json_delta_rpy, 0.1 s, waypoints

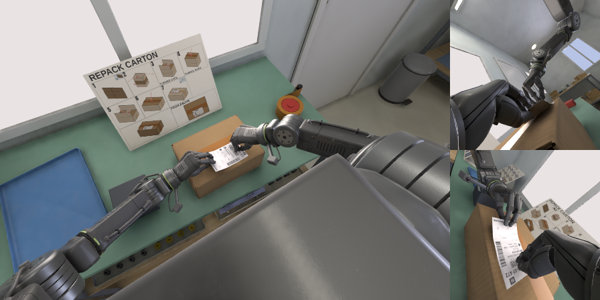R 391 -258 946, 16 13 -98, 77 61 21, 0, tips 11 35 103, 19 40 105, 3 41 105, -10 42 102, -23 44 92. L 394 -160 948, 3 -85 -53, -9 52 -85, 0, tips 12 -34 104, 20 -44 104, 5 -44 105, -8 -35 48, -18 -34 43. Base. Head -32 60. Camera 109 -37 1563, 42 -26 -87, -52 -85 0

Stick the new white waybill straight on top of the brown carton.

{"right": {"position": {"x": 0.4, "y": 3.0, "z": -12.7}, "rotation": {"roll": -0.1, "pitch": -0.3, "yaw": 0.0}, "thumb": {"thumb_x": 0.9, "thumb_y": 2.9, "thumb_z": 0.2}, "index": {"index_x": 0.3, "index_y": 1.2, "index_z": 0.0}, "middle": {"middle_x": 0.0, "middle_y": -0.4, "middle_z": -0.6}, "ring": {"ring_x": 0.0, "ring_y": -0.2, "ring_z": -0.1}, "little": {"little_x": 0.1, "little_y": 0.0, "little_z": 0.0}}, "left": {"position": {"x": 0.3, "y": 0.4, "z": 0.0}, "rotation": {"roll": 0.3, "pitch": -0.5, "yaw": -0.5}, "thumb": {"thumb_x": 0.4, "thumb_y": -6.1, "thumb_z": -2.1}, "index": {"index_x": -0.7, "index_y": 2.7, "index_z": -1.1}, "middle": {"middle_x": -0.2, "middle_y": 2.8, "middle_z": -1.3}, "ring": {"ring_x": -0.2, "ring_y": 1.5, "ring_z": 0.8}, "little": {"little_x": 0.2, "little_y": 0.0, "little_z": -0.1}}, "base": {"forward": -0.2, "left": 0.3, "turn_left": 0.0}, "head": {"pan": 0.5, "tilt": 0.2}}
